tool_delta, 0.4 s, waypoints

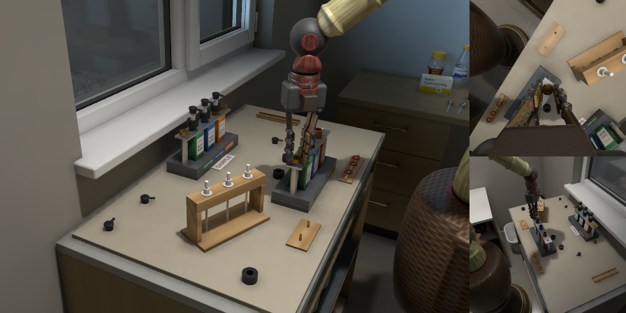R 168 495 964, 1 100 0, -98 1 -22, 23. Base. Camera 655, 2 47 88, 100 -3 0

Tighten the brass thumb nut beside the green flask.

R500501500500500588491
